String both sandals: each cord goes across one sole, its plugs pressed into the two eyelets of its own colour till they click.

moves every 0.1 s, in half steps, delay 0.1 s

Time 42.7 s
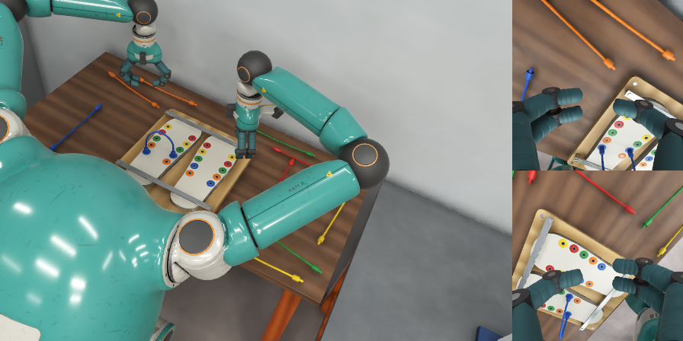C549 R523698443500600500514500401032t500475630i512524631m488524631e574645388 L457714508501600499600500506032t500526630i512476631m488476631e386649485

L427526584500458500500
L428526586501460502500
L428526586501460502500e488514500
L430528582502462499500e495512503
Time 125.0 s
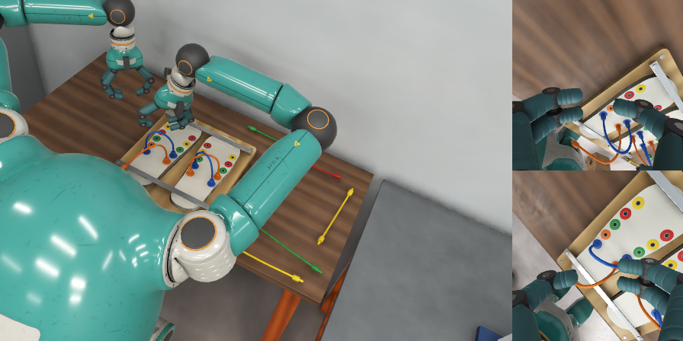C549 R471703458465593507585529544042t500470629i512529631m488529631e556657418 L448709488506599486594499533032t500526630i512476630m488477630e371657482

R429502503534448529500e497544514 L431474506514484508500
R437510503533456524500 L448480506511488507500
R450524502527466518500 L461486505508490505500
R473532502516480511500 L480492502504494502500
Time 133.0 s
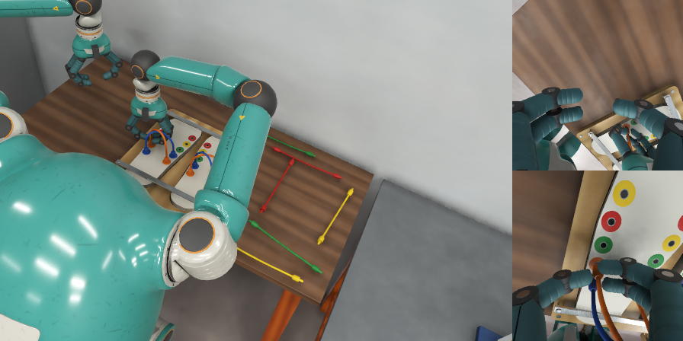C549 R466727467501600495600498491007t500486629i512508630m488512630e526656433 L429701490500600500588500547032t500525630i512476630m488477630e357653474

R500496500505500501500t500500501i500505501
hold
R500500500
R500500500499500494500t500506500i500495500m500496500
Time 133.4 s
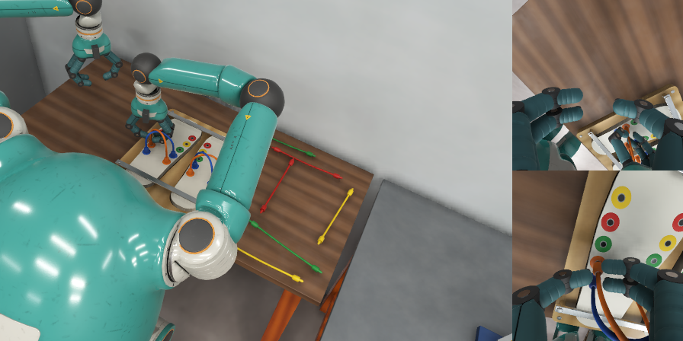C549 R465725467500600500600500491010t500486629i512512630m488513630e530653432 L429701491500600500588500547032t500525630i512476630m488477630e357653474

R499498498497500483500i500495500
R497496499498500480500t500505500i500495500m500496501
Rt500504500i500495500m500496500
Rt500504500i500495500m500495500
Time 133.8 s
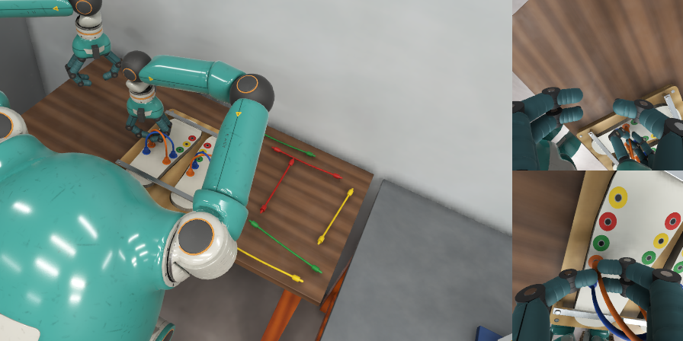C549 R465725467510599499599490491000t500492630i512508631m488509631e524651433 L429701490500600500588500547032t500525630i512476630m488477630e357653474

R502500499t500504500i500495500m500495500
R500504500t500504500i500495500m500494500
R498512501t500500499m500494499
R498520501t500502498i500498499m500497498
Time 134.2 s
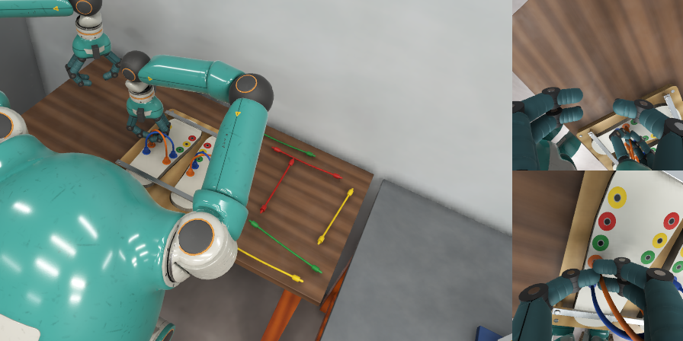C549 R465726467510599499599490491000t500494630i512503631m488506632e523651433 L429701490500600500588500547032t500525630i512476630m488477630e357653474

R496528500t500504498i500497498m500496497
R494532501t500506497i500495496m500495496
R498538501
R503538501t500504500
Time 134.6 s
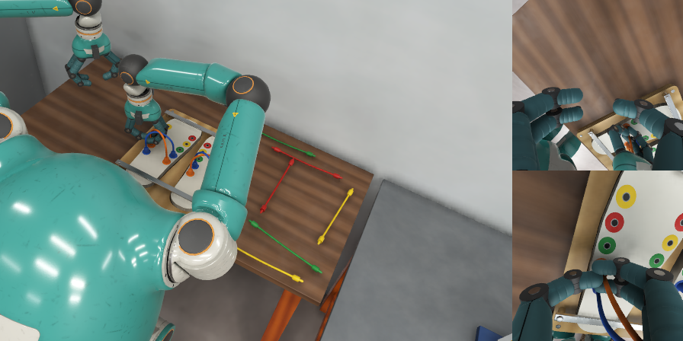C549 R464728467510599500599490491000t500497625i512502629m488502628e522653434 L429701490500600500588500547032t500525630i512476630m488477630e357653474

R502528499m500498500
hold
R504526500t500502502i500495500
hold
R504520500t500500503i500497501m500501501
R504508500t500491505i500507502m500509502
R507496500499500505500t500480506i500518503m500518503
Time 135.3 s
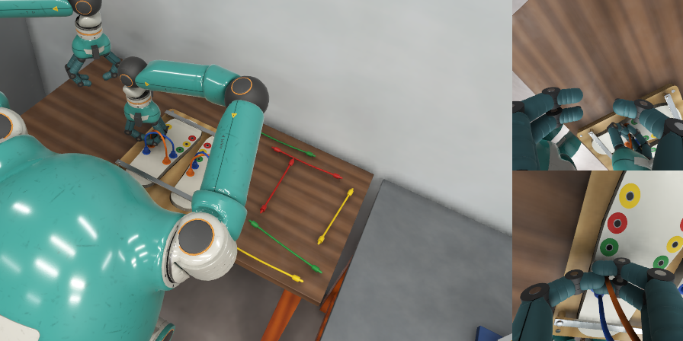C549 R464729467510599500599490491000t500498624i512502628m488501628e522654434 L429701490500600500588500547032t500525630i512476630m488477630e357653474

R512484500501500518500t500479506i500517502m500517502e543492486
R511480498502500520500t500483504i500516502m500519502
R506484499m500511501
R503488512499500503500m500506500
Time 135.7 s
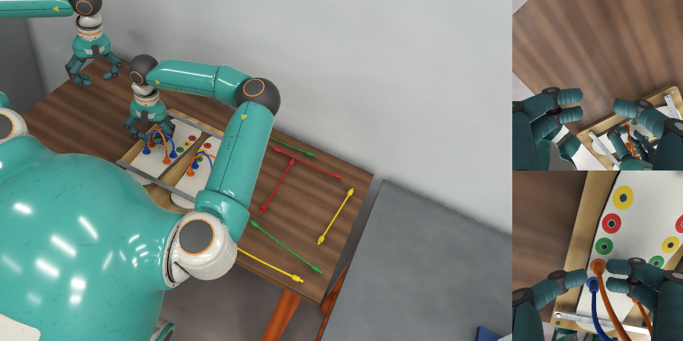C549 R465727467501600500600499491023t500478630i512519630m488519630e528653432 L429701490500600500588500547032t500525630i512476630m488477630e357654474

R504486537t500499499i500502500m500501500
R504468553
R505440558
R509416546502502499500
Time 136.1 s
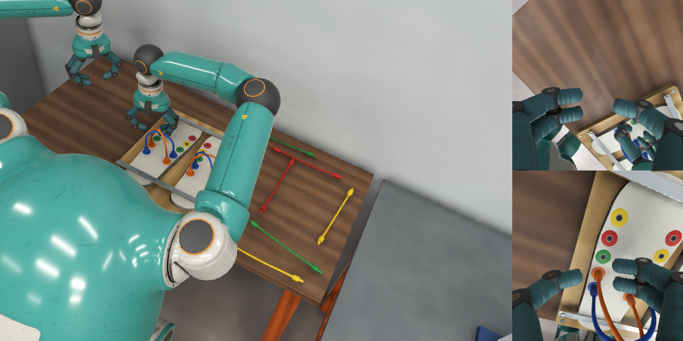C549 R466722474500600500600500491032t500475630i512524631m488524630e527653432 L429701491500600500588500547032t500525630i512476630m488477630e357654474

R518404529506502499500
R543428521516504495500
R578478525529508490500
R602518530537512487500
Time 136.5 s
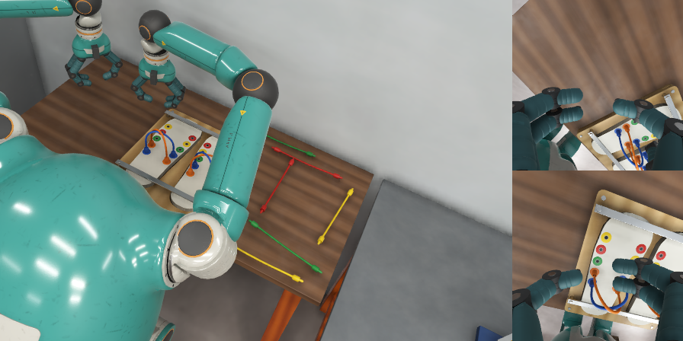C549 R471704482502600505599499489032t500475630i512524631m488524630e527646430 L429701490500600500588500547032t500525630i512476630m488477630e357653474

R607532531539512488500e575490462
R606532532538512489500e568494461
R606532532539512491500
R605532530539510491500
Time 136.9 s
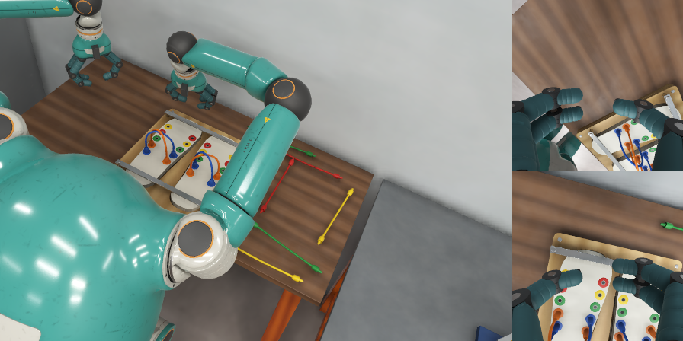C549 R494709490512594533598495479032t500475630i512524631m488524630e542643422 L429701490500600500588500547032t500525630i512476630m488477630e357654474

R605532530540510490500
R603534531540510492500
R600534531538508493500
R585540533534506494500
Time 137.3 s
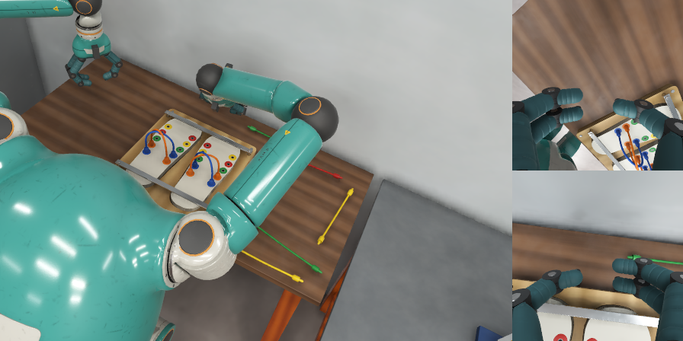C549 R517716497521579557595497470032t500475630i512524631m488524630e556648414 L429701490500600500588500547032t500525630i512476630m488477630e357654474

R562550533523504495500
R538552528512504497500e510538505
R520544521e497526514
R508528514
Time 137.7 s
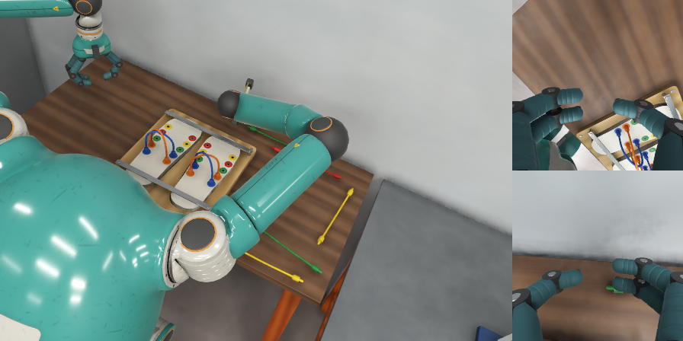C549 R532726505526568569594500465032t500475630i512524631m488524630e562657413 L429701490500600500588500547032t500525630i512476630m488477630e357653474

hold
hold
hold
R500500500
R500504500
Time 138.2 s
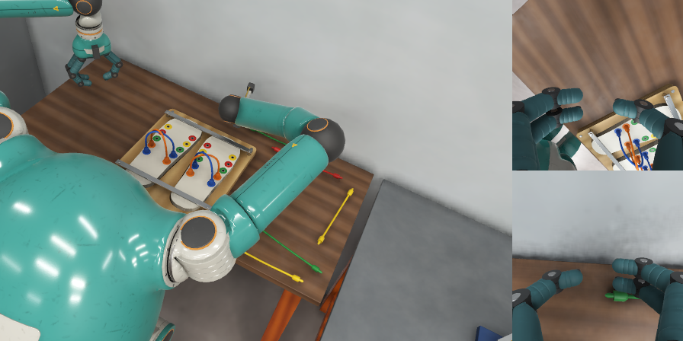C549 R533730506526567569594500465032t500475630i512524631m488524630e562660414 L429701490500600500588500547032t500525630i512476630m488477630e357653474

R503518505
R503530510
R497528499
R490520483
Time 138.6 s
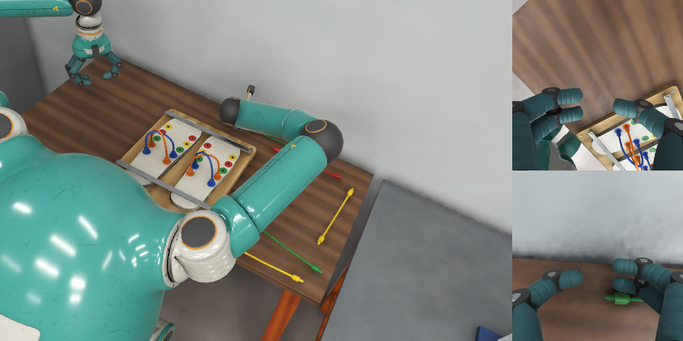C549 R533733507526567569594500465032t500475630i512524631m488524630e561662415 L429701490500600500588500547032t500525630i512476630m488477630e357653474

R485510472
R484502470
R490500480
hold
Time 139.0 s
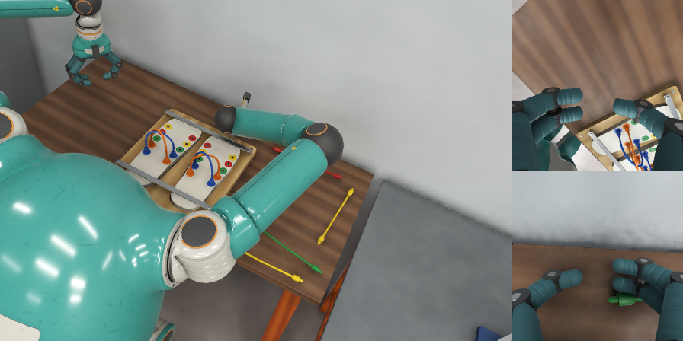C549 R531736502526567569594500465032t500475630i512524631m488524630e562663414 L429701490500600500588500547032t500525630i512476630m488477630e357653474

hold
hold
hold
hold
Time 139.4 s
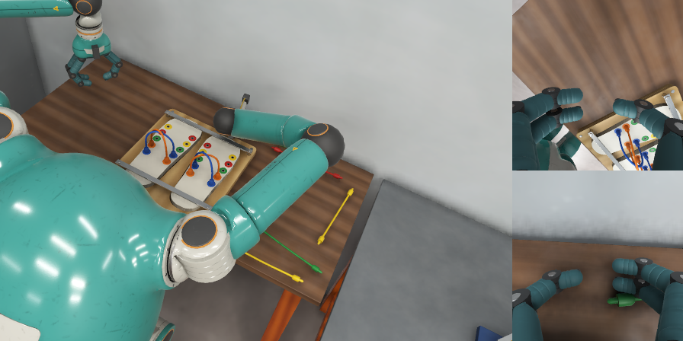C549 R530736502526567569594500465032t500475630i512524631m488524630e563663414 L429701490500600500588500547032t500525630i512476630m488477630e357653474

hold
hold
hold
hold
